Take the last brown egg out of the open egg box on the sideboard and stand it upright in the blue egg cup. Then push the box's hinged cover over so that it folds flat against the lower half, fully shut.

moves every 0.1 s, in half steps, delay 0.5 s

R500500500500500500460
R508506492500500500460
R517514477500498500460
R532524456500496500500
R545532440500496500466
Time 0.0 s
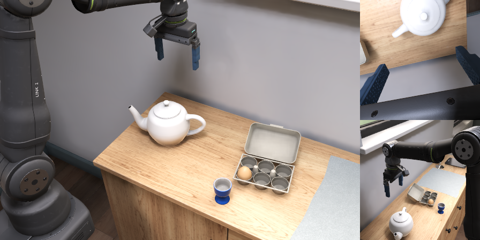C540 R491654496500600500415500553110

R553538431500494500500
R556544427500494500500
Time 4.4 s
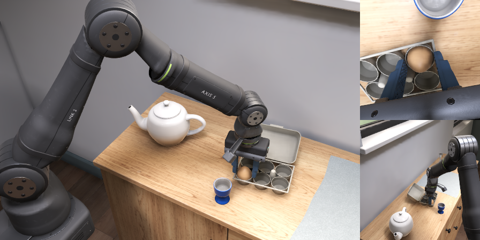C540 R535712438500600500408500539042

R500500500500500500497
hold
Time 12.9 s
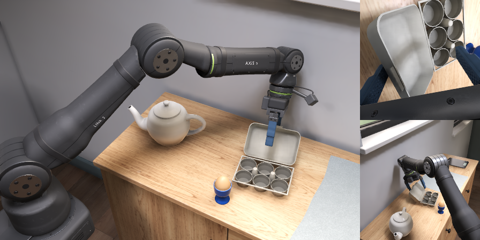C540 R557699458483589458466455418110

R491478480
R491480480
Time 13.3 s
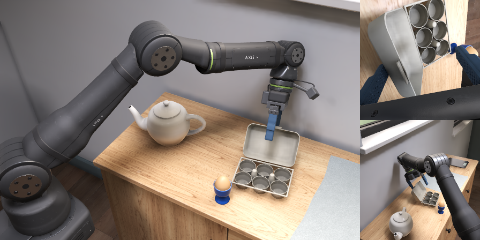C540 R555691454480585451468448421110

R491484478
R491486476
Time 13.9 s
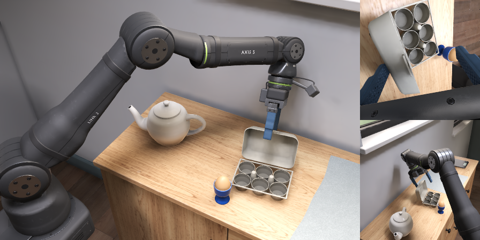C540 R552685447480585451468447421110

R484498459
R484502457
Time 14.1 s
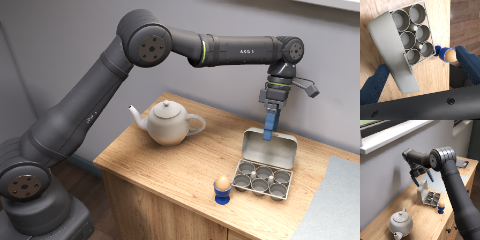C540 R551684444480585451468447421110

R482508457
R482514455
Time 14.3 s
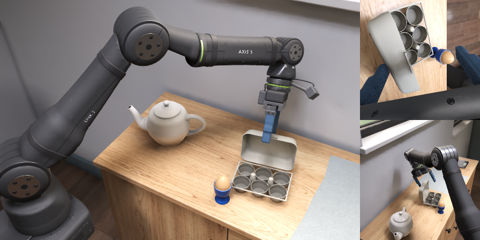C540 R549683441480585451468447421110

R482520455
R484526459
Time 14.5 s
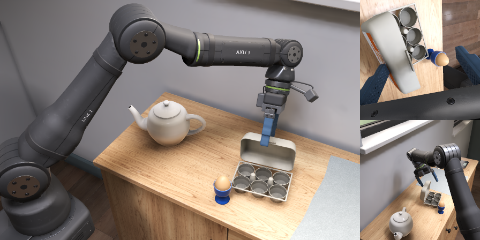C540 R548683436480585451468447421110

R484530463
R486532469
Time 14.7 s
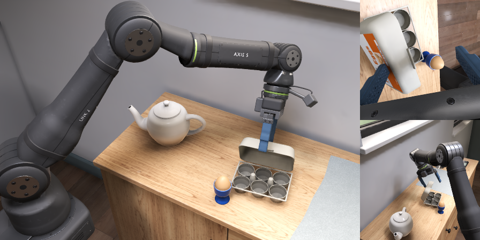C540 R546683432480585451468447421110

R491530474
R495520486
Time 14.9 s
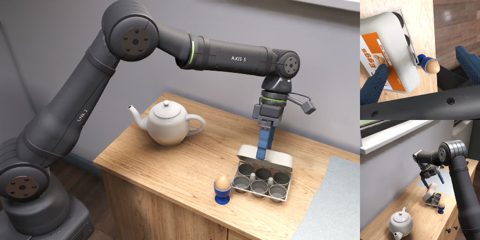C540 R544685428480585451468447421110

hold
hold
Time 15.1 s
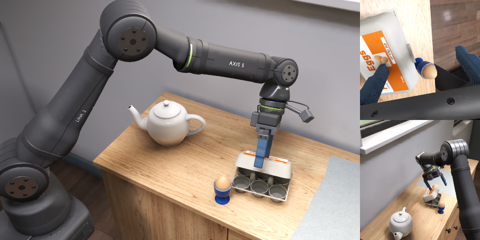C540 R542688424480585451468447421110

R500500500
R500494500
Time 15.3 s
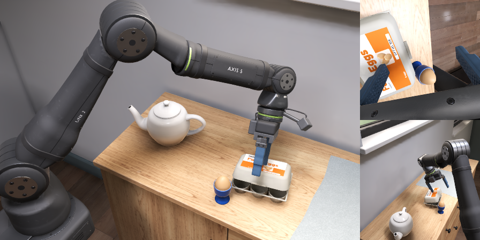C540 R541692420480585451468447421110

R500470498
R498442496
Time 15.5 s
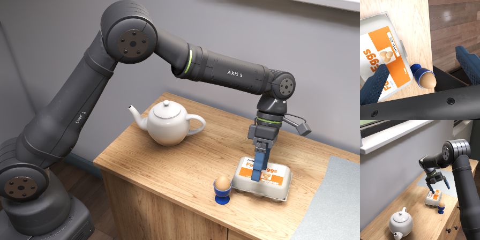C540 R541693419480585451468447421110

R495416486
R491406476
R491416474
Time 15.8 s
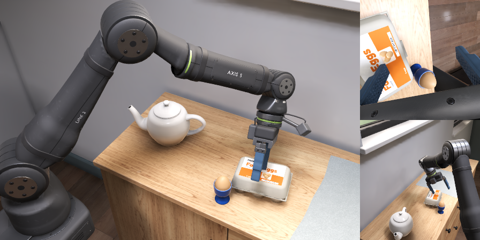C540 R541693419480585451468447421110

R491436478
R495464486
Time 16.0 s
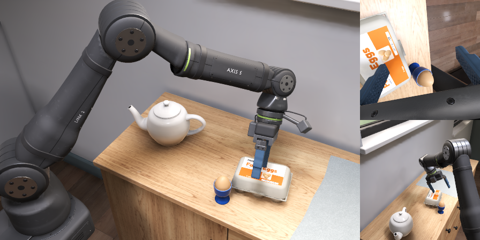C540 R541687419480585451468447421110

hold
hold
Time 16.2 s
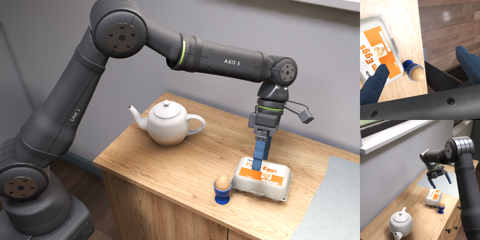C540 R540677417480585451468448421110

hold
hold
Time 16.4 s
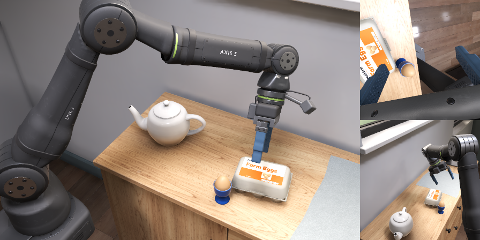C540 R539669414480585451468448421110

hold
hold
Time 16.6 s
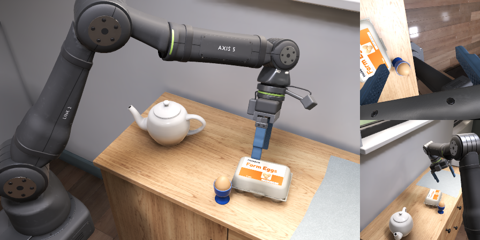C540 R539668414480585451468448421110

hold
hold
